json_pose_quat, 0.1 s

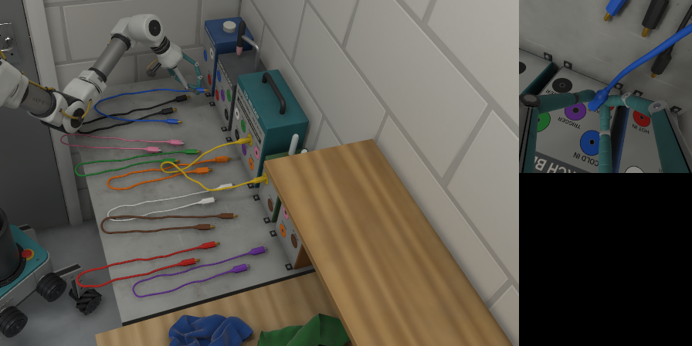R 716 -268 110, 41 -37 -83, 68 74 1, 7, tips 0 -22 198, 3 2 199, -4 2 200. Base. Camera -438 -1157 1372, 59 30 -75, 58 -81 13
{"arm": {"position": [0.716, -0.268, 0.110], "rotation": [0.272, 0.348, 0.891, -0.103], "gripper": 0.007, "thumb": [0.000, -0.022, 0.198], "index": [0.003, 0.002, 0.199], "middle": [-0.004, 0.002, 0.200]}, "base": [0.000, 0.000, 0.000]}

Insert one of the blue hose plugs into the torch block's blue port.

{"arm": {"position": [0.742, -0.267, 0.141], "rotation": [0.278, 0.282, 0.915, -0.083], "gripper": 0.029, "thumb": [0.000, -0.002, 0.191], "index": [-0.026, -0.015, 0.183], "middle": [0.027, -0.015, 0.182]}}
